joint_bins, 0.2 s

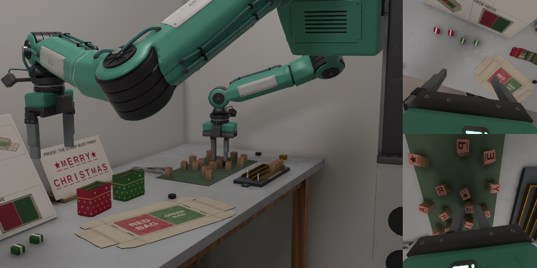R joints 12 51 -31 82 53 -72 103, 486 -497 42, 0 0 -100, -100 0 0, 31. L joints 41 42 -46 94 56 -98 36, 593 303 234, 0 0 -100, 0 -100 0, 110. Torso joints 829. Base. Camera -117 1284 486, 35 -92 -19, -94 -35 -1

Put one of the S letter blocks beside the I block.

129 125 127 123 127 131 126 71 128 128 128 128 128 128 128 255 128 128 128 128
